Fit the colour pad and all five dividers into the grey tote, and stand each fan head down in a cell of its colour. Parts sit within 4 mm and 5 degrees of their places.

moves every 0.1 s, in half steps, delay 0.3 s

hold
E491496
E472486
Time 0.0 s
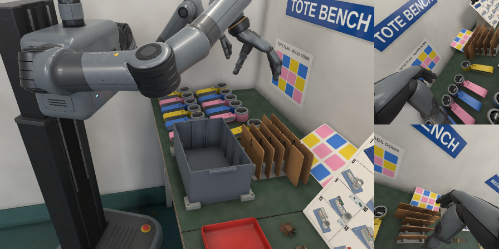C530 R551575457500600500598500478096t517487622i529606624m506607625r482607621e482550388 L527589555500600500402500521096t517513622i529394623m506393625r482393621e445608573

E454478
E451476
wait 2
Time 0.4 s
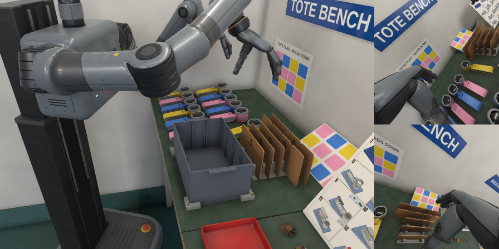C530 R551575457500600500598500478096t517487622i529606624m506607625r482607621e482550388 L527589555500600500402500521096t517513622i529394623m506393625r482393621e445608573

hold
hold
hold
hold
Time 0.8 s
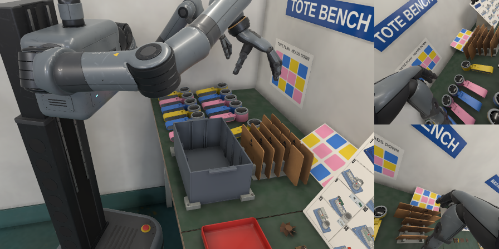C530 R551575457500600500598500478096t517487622i529606624m506607625r482607621e482550388 L527589555500600500402500521096t517513622i529394623m506393625r482393621e445608573

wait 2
Lr500504501
Lr502523499
Lr505557482
Lr505560457
Lr503541451
hold
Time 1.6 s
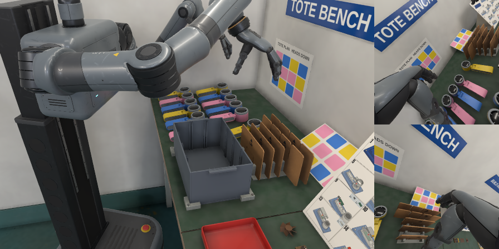C530 R551575457500600500598500478096t517487622i529606624m506607625r482607621e482550388 L527589555500600500402500521096t517513622i529394623m506393625r483408622e445608573

hold
Lr500500494
L503502496498498500500t500496501i500503501m500504500r500499495
L510510490491496502500t500491502i499509501m500510500e493494507
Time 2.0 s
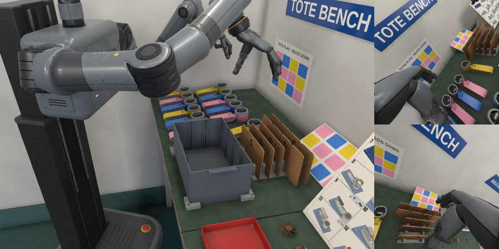C530 R551575457500600500598500478096t517487622i529606624m506607625r482607621e482550388 L527589555500600500402500521096t517513622i529394623m506393625r487461572e445608573

L520518480481492502500t500489501i499511501m500512500e490492508
L533528468471486504500t500489501i499512500m500512500e501508494
L543538458462482505500t500488500i499511500m500512500
L555548448452480507500t500488500i499512500m500512500
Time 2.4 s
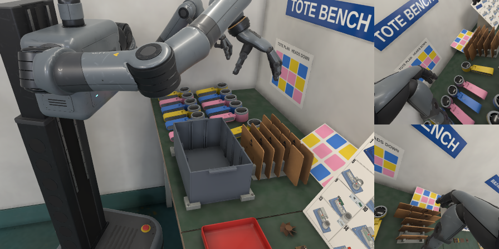C530 R551575457500600500598500478096t517487622i529606624m506607625r482607621e482550388 L529591552499600492402501518087t517505624i528403625m506402625r487460567e444607573

L567556440443478509500t500488500i499512500m500512500
L576564436435478507500t500488500i499511500m500512500
L583570433431480509500t500489500i499512500m500512500
L586572436429484508500t500491500i499512500m500512500
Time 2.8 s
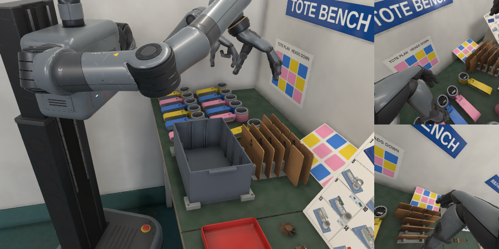C530 R551575457500600500598500478096t517487622i529606624m506607625r482607621e482550388 L541601540497591458400498503058t517491624i527417625m506416625r487460567e448614566

L592570437433484509500t500491500i499505500m500505500
L595564435440486512500t499500500i500502500m500502500
L593558431450486516500t500492499i500506499m500505499r500500499
L591550423462484527500t500498500i500502500m500503500r500500501
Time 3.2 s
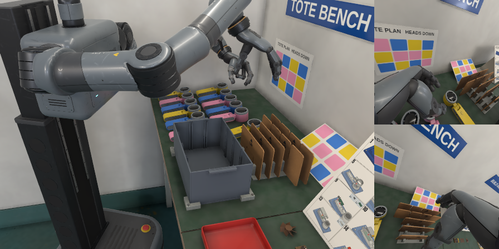C530 R551575457500600500598500478096t517487622i529606624m506607625r482607621e482550388 L560616525500557418401489493033t517479624i526430625m506430625r487460567e455624549

L590546416470484537500t500494499i500503499m500503499r500499500
L588544416473480542500t500499500i500498500m500499500r500500501
L588546418475476544500i500499500
L589546424478472547500
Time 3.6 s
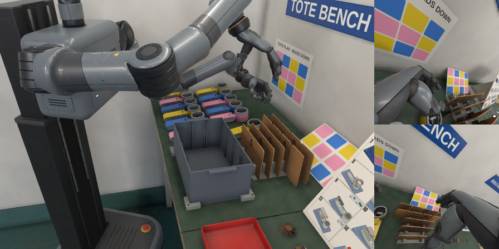C530 R551575457500600500598500478096t517487622i529606624m506607625r482607621e482550388 L581626508500528404406466490026t517475623i525433624m506433624r487460567e469622536

L585544433481470543500t500501500
L576538446485472536500
L563532460488476530500
L546522475492480521500
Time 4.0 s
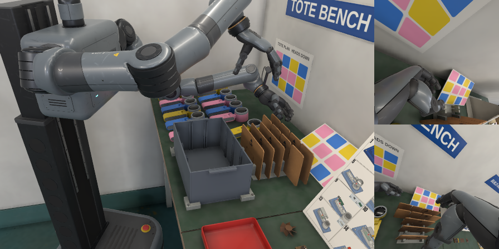C530 R551576457500600500598500478096t517487622i529606624m506607625r482607621e482550388 L600636491512511401426435484026t517474623i525432624m506432624r487460567e485613524

L529514486495486513500
L516506493
hold
L500500502502498500500
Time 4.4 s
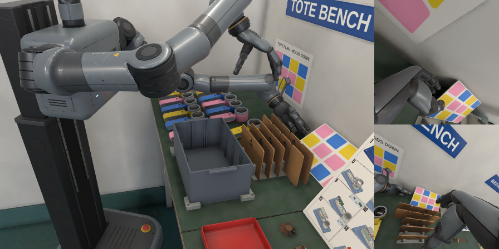C530 R551576457500600500598500478096t517487622i529606624m506607625r482607621e482550388 L611641484524506403441422480027t517475623i525432624m506432624r487460567e495602518

hold
hold
L503500484498498500500t500497500i500503500m500503500
L506502473498496500500t500496500i500501500m500501500r500500499
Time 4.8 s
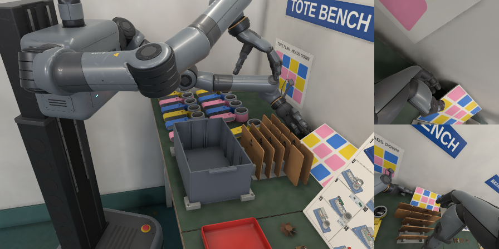C530 R551575457500600500598500478096t517487622i529606624m506607625r482607621e482550388 L612642484525507403442421479027t517475623i525432624m506432624r487460567e495601518

L506502469t501487497i500506499m500506498r500500497
L505502475t500498500i500502500m500502500r500500499
L505502476t501493498i500504499m500504499r500500499
L506500479t500504502i500500501m500499502r500500502
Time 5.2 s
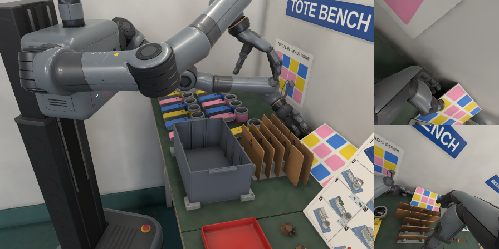C530 R551576457500600500598500478096t517487622i529606624m506607625r482607621e482550388 L612642480527506404442421479022t517472623i525434624m506434624r487460567e496600515

L504500489t500498500i500502500m500501500r500500501
L501500496t501491498i500505499m500504499r500500498
Lt500503500i500499500m500500501r500500501
Lm500499501r500500501
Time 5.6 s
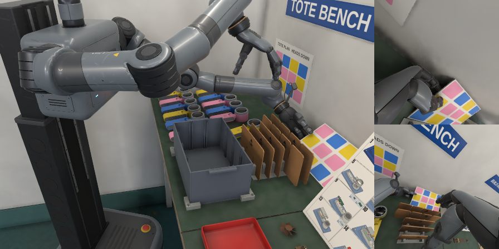C530 R551576457500600500598500478096t517487622i529606624m506607625r482607621e482550388 L614642475527506404442421479015t517467623i525437624m506436624r487460566e498597513

Lt499504502i500500501m500500501
Lt499499501i500503500m500505500
Li500505500
Lt500495500i500505500m500505500
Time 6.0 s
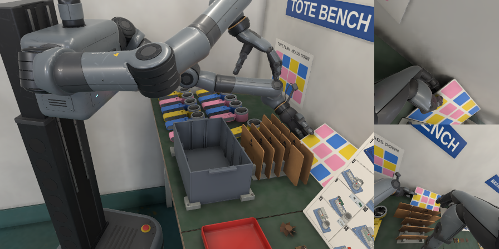C530 R551575457500600500598500478096t517487622i529606624m506607625r482607621e482550388 L614643475527506404443421479015t517469623i525437624m506437625r487460567e498597513

Lt500495500i500504500m500505500
Li500505500m500505500
Lt500496500i500505500m500505500
Lt500496500i500505500m500501500
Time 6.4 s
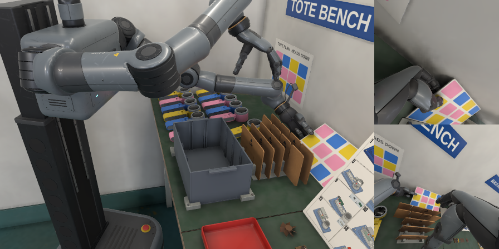C530 R551575457500600500598500478096t517487622i529606624m506607625r482607621e482550388 L614643475527506404443421479006t517465624i524442625m506443625r487460567e498597513

Lt501489496i500504498m500505497r500500499
Lt503477490i499509495m500510493r500500497
L498496500t505469484i499514492m500515491
L498482498t504471485r500500497
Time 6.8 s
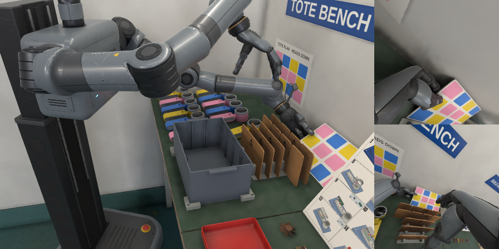C530 R551576457500600500598500478096t517487622i529606624m506607625r482607621e482550388 L614643475527506404443421479000t517462624i524446625m506446625r487460567e498597513

L495468497i499515493m500515492r500500497
L483456494498500500500r500500497
L473454494t505473486i499516493r500500497
L471460492e466542516
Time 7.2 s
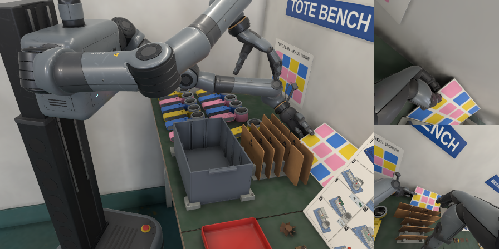C530 R551576457500600500598500478096t517487622i529606624m506607625r482607621e482550388 L613639475527506404443421479000t516459623i524445624m506446624r487460563e496600513

L477470493t506472486i499514494m500517490r500500497e476528518
L487484495e488512508
Li499511495m500519490r500499498
hold
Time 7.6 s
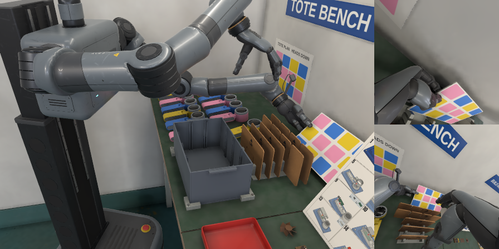C530 R551576457500600500598500478096t517487622i529606624m506607625r482607621e482550388 L608631474528506404442421478000t515460623i524448623m506444625r487460560e489610515

hold
Lm500520489r500499499
Rr500499500
Rr502480501
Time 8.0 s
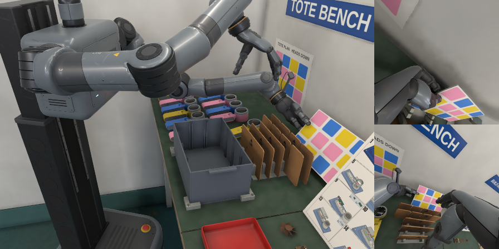C530 R551576457500600500598500478096t517487622i529606624m506607625r482607621e482550388 L608630474527506404442421479000t515460623i524448623m506444625r487459558e488610515

Rr504448488
Rr505437459
Rr503456448 Lt508471486r500499499
Rr501484459
hold
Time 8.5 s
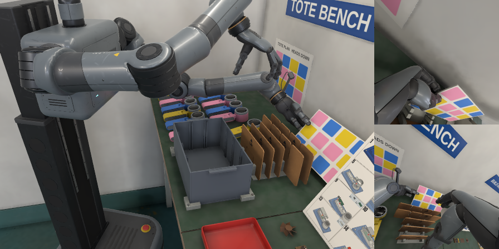C530 R551576457500600500598500478096t517487622i529606624m506607625r486556609e482550388 L608630474527506404442421479000t515460623i524448623m506444625r487458557e488610515

Rr500500494
Rt500502501i500498501m500497500 L498494500
Rt500508502i499492501m500492500 L499472496498502500500
Rt500511502i499489501m500488500 L497446493496504497500
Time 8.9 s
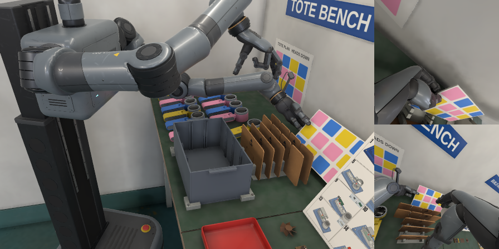C530 R551576457500600500598500478096t517487622i529606624m506607625r487540568e482550388 L608630474527506404442421479000t515460623i524448623m506444625r486457556e488610515

Rt500510501i499488500m500488500 L492416488495508493500
R498496498t500512500i499489500m500488500 L483398482494514491500
R499480485500502502500t500510500i499488500m500488500 L469392473493520486500t506471486i499514494m500514492
R500460469501504504500t500510500i499488500m500488500 L452402466493526482500
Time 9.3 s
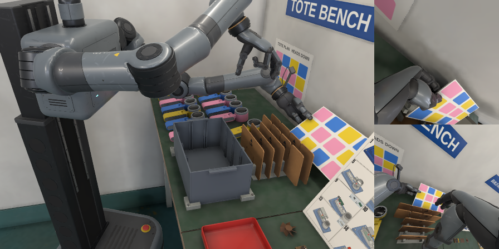C530 R551575457500600500598500478078t517499624i528593625m506594625r487540567e482550388 L606616472523503403438423484000t517460623i524446624m506448624r486457556e489609516

R502438451501504506500t500512500i499488500m500488500 L434420454494530480500
R503420435501506506500t500510500i499488500m500488500 L422436443494534480500e484518511
R502414421502508511500t500510500i499488500m500488500 L413448434495534483500e484516519
R502418411502510513500t500509500i499495500m500490500 L414452432497532483500e484514507
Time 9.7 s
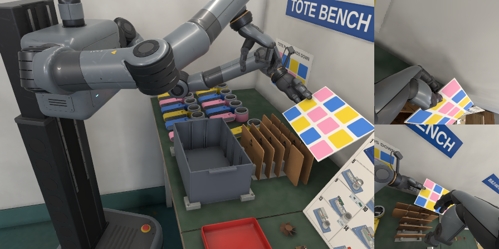C530 R551565449497600500597503476050t517512624i526578625m506579625r487540567e481546385 L594596463503496400427432500000t517460623i524446624m506448624r486457556e488610516

R504438397502510513500t500510500i500495500m500495500 L417452428501530486500
R505462385501512515500t500502499m500498499 L419450427502526488500e498502500
R506482381501512515500t501511497i499491498m500493498r500500498 L421450427502524490500e504496511
R504494391502510513500t500503500i500499500m500499500r500500499 L428456434503522495500e508494502
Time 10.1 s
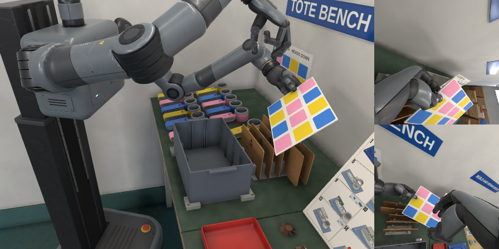C530 R551551431489599502595511470031t517521624i526570625m506568625r487540567e477538380 L577586450483497402421440516000t518460623i524446624m506448624r486457556e485613517

R503500415502508511500t500507499i500497499m500498499e483490474 L440468451505518497500
R502502439500506508500t499497501i500503501m500503501r500500501e485486483 L456480467504512499500
R502500470499504504500t499499501 L477490483
L495498497500502500500
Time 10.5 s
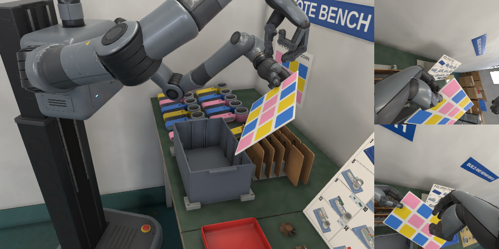C530 R552548406479598506590522462020t517529623i525565624m506566624r487540566e472537372 L560576435466502406422444527000t518460623i524446624m506448624r486457556e486613517

R500498502 L502500502
L502500502
R500502498t500503500i500497500m500498500
R503508495505500507500t501504499i500498500m500499500
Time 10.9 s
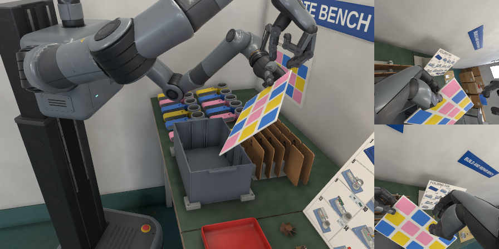C530 R552548404478597506589523461024t517527624i525567625m506567624r487540567e471536371 L558576434465502406422443528000t518460623i524446624m506448624r486457556e486613517

R508518489509498514500t501509498i500496499m500497499r500500498
R513528484514498519500t500501500i500499500m500500501r500501500
R514538480520498524500m500498500r500500501
R517542477521496527500r500500501
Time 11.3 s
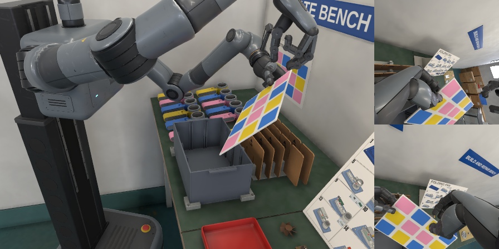C530 R552550403473596509588529462018t517531623i525564625m506566624r487540566e472536373 L558576434465502406422443528000t518460623i524446624m506448624r486457556e486613517

R517542479521496527500
R509542484520498524500t500499500 Lt504471485i499515493m500513492
R502540490514498519500
R492536498508498510500
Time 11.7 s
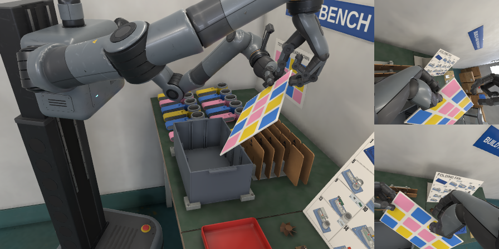C530 R555559398454586522581551471017t517530624i525564625m506564624r487540567e477538380 L558576434465502406422443528000t518460623i524446624m506448624r486457556e486613517

R483530505
R485518503
hold
hold
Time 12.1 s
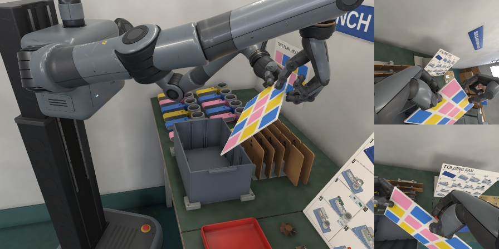C530 R554566398446580528577560476018t517530624i525564625m506564624r487540567e478542380 L558576434465502406422443528000t517460623i524446624m506448624r486457556e486613517

hold
hold
hold
Rt500505500i499494500m500496500
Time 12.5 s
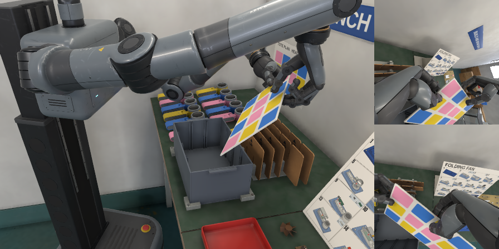C530 R553567398447580528577560476018t517530624i525564625m506564624r487540567e477543379 L558576434465502406422443528000t517460623i524446624m506448624r486457556e486613517

hold
Rt500505500i499494500m500496500
Rt500505500i499494500m500495500
Rt500505500i499494500
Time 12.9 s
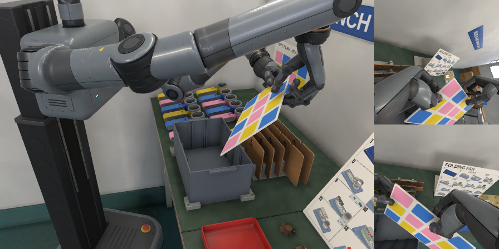C530 R553567398447580528577560476010t517533624i525559625m506561624r487540567e477543379 L558576434465502406422443528000t517460623i524446624m506448624r486457556e486613517

Rt500505500i499494499m500495500
Rt500505500m500495500
Rt500500499i500498499m500495500
Rt501508498i500495499m500498499
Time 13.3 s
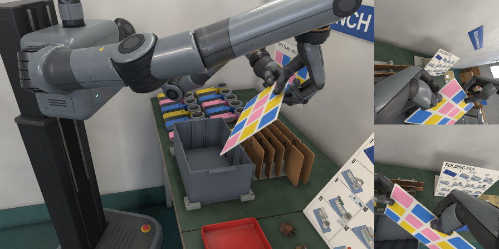C530 R553567398447580528577560476001t517537624i524554625m506556625r487540567e477543379 L558576434465502406422443528000t517460623i524446624m506448624r486457556e486613517

Rt502520492i499489496m500494496r500500497
Rt504531486i499484493m500490493
Rt505532484i499482491m500487492r500500497
Ri498481491r500500497
Rr500500497
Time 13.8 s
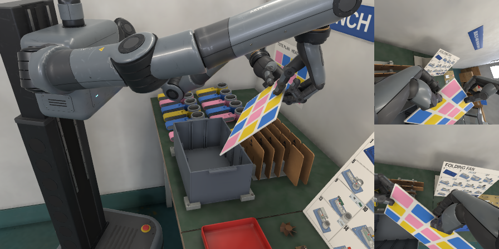C530 R553567398447580528577560476000t516539624i524554625m506554624r487540565e477543379 L558576434465502406422443528000t517460623i524446624m506448624r486457556e486613517

Rr500500497
Rr500500497 Lt504471486i499516493m500513493
hold
Rr500501497 Lt502485494i499508497m500507497
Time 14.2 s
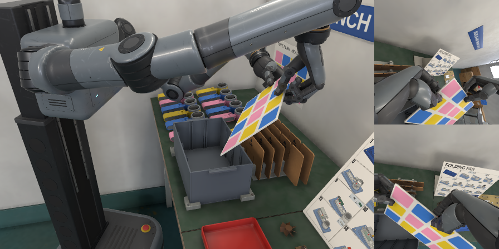C530 R553567398447580528577560476000t516540623i524554625m506553624r487540561e477543379 L558576434465502406422443528000t517460623i524446624m506448624r486457556e486613517

Lt501500500i500501500m500501500
Lt500501500i500499500m500499500
Rr500501499 Lt500501500i500498500m500498500
Lt500501499i500498499m500498499
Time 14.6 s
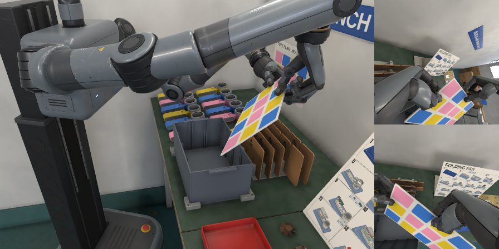C530 R553567398447580528577560476000t516540623i524554625m506553624r487541558e477543379 L558576434465502406422443528000t517461623i524445624m506448624r486457556e486613517

Lt500502499i500497499m500497499
Lt500509500i501491500m500490500r500502504
Lt500510501i501490501m500488501r500503506
Lr500502507
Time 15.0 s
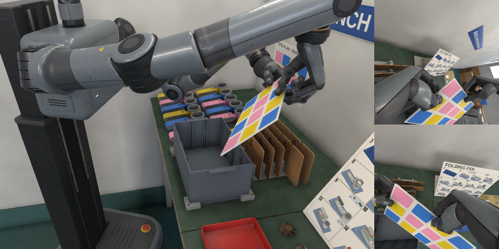C530 R553567398447580528577560476000t516540623i524554625m506553624r487542557e477543379 L558576434465502406422443528003t517463623i524443624m506445624r486457556e486613517

Lr500501506
Lr500500505
hold
L504500511
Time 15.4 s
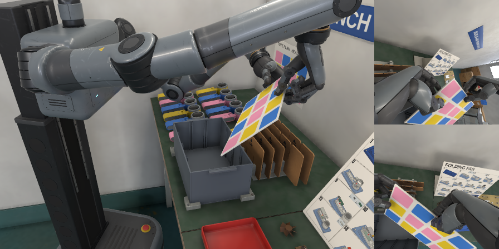C530 R553567398447580528577560476000t516540623i524554625m506553624r487542557e477543379 L558576434465502406422443528023t517473624i525433625m506434625r487460563e486613517

L510498531
L516500550
L518504565
L507510579
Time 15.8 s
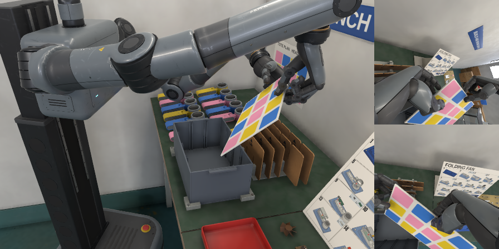C530 R553567398447580528577560476000t516540623i524554625m506553624r487542557e477543379 L559576435465502406422443528024t517473624i525433625m506433625r487460566e486612518

L492520592
R492502509500496500500 L479530602
R481506523500488498500 L475532605
R467510540501480494500 L475532605
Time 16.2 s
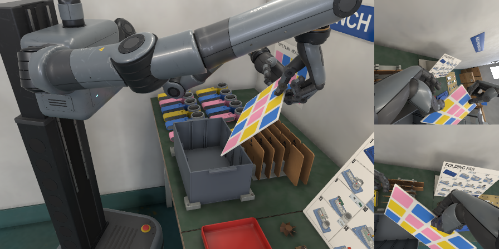C530 R553567398447580528577560476000t516540623i524554625m506553624r487542557e477543379 L560578454465502406422444528024t517473624i525433625m506433625r487460566e483614526

R454516556502470490500 L475534603
R441522570502462488500e477520454 L475534603
R431526580504456489500e474514458 L475534605
R426526585504454489500 L475532603
